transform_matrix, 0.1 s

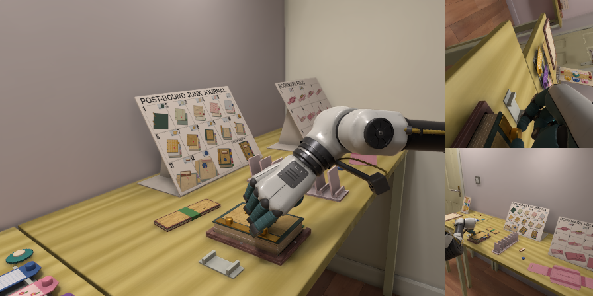R 490 -343 820, 43 -35 -83, 70 71 5, 3, tips 17 33 107, 18 58 108, 7 45 65, -10 42 58, -22 41 53. Base. Camera 587 124 1092, -9 -96 -25, -99 10 -5
matrix: -0.575 0.699 0.425 0.490 0.604 0.713 -0.355 -0.343 -0.551 0.053 -0.833 0.820; gripper: 0.003; thumb: 0.017 0.033 0.107; index: 0.018 0.058 0.108; middle: 0.007 0.045 0.065; ring: -0.010 0.042 0.058; little: -0.022 0.041 0.053
base: 0.000 0.000 0.000

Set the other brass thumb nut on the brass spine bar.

matrix: -0.575 0.699 0.425 0.490 0.605 0.713 -0.354 -0.342 -0.551 0.053 -0.833 0.816; gripper: 0.000; thumb: 0.019 0.035 0.105; index: 0.019 0.054 0.106; little: -0.021 0.041 0.053
